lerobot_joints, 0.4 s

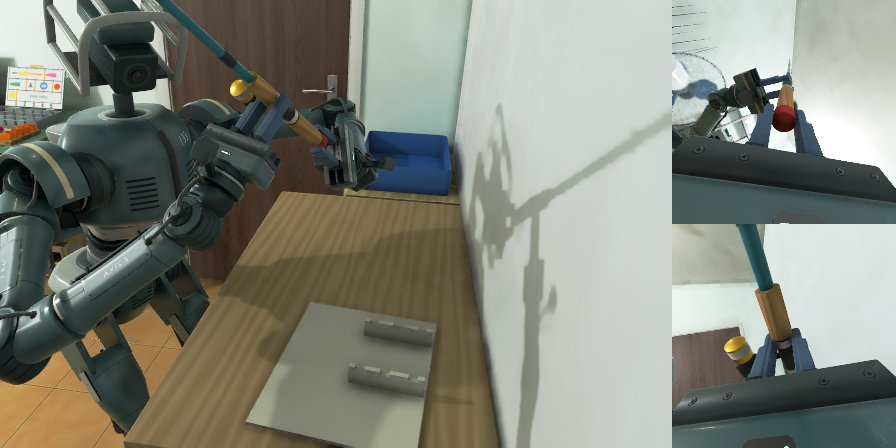R joints 63 41 -40 104 12 28 -88, 474 -89 528, 10 74 67, 99 -3 -11, 21. L joints 100 47 -103 103 60 51 110, 470 37 437, 5 -84 55, -41 48 77, 27. Torso joints 331. Base. Camera 932 -688 699, -45 78 -44, 86 51 3
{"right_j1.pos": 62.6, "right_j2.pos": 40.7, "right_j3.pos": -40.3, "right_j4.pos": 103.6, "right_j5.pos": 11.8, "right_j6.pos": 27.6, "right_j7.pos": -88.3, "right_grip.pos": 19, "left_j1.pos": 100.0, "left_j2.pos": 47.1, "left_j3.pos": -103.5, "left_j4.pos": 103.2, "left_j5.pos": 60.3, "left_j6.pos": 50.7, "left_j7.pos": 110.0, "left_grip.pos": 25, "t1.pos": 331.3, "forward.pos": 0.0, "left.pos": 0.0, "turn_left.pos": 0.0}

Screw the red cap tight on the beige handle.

{"right_j1.pos": 62.7, "right_j2.pos": 40.7, "right_j3.pos": -40.2, "right_j4.pos": 103.5, "right_j5.pos": 11.8, "right_j6.pos": 27.9, "right_j7.pos": -88.3, "right_grip.pos": 0, "left_j1.pos": 99.3, "left_j2.pos": 47.2, "left_j3.pos": -102.8, "left_j4.pos": 103.6, "left_j5.pos": 61.0, "left_j6.pos": 50.3, "left_j7.pos": 104.4, "left_grip.pos": 19, "t1.pos": 331.3, "forward.pos": -0.2, "left.pos": -0.1, "turn_left.pos": 0.0}
